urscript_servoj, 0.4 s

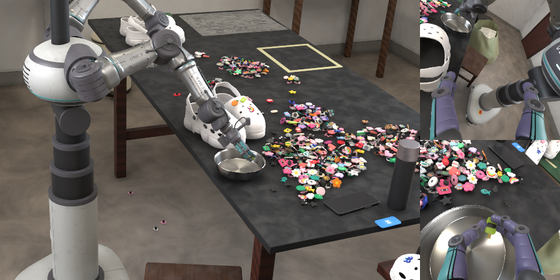R joints 109 -19 -36 96 -9 13 137, 446 -321 72, 56 -47 -68, -45 -86 23, 7, tips 0 -9 96, 8 6 96, -8 11 97. L joints 140 27 12 102 29 -65 -10, 306 97 208, -23 -83 -51, -92 2 39, 83, tips 0 50 96, 8 -49 97, -8 -49 97. Torso joints 255. Camera -382 -1885 1004, 36 82 -45, 92 -38 6
servoj([1.9098, -0.3341, -0.6203, 1.6683, -0.1615, 0.2340, 2.3930]) # right
rq_move(234) # right
set_thumb([0.000, -0.009, 0.096]) # right
set_index([0.008, 0.006, 0.096]) # right
set_middle([-0.008, 0.011, 0.097]) # right
servoj([2.4373, 0.4760, 0.2096, 1.7811, 0.5132, -1.1270, -0.1814]) # left
rq_move(0) # left
set_thumb([0.000, 0.050, 0.096]) # left
set_index([0.008, -0.049, 0.097]) # left
set_middle([-0.008, -0.049, 0.097]) # left
set_torso([0.255])

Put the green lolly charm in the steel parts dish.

servoj([1.7596, -0.3714, -0.6479, 1.5855, -0.0005, 0.2520, 2.3290]) # right
rq_move(255) # right
set_thumb([0.000, -0.007, 0.095]) # right
set_index([0.008, 0.007, 0.095]) # right
set_middle([-0.008, 0.006, 0.096]) # right
servoj([2.4385, 0.4762, 0.2093, 1.7813, 0.5132, -1.1278, -0.1807]) # left
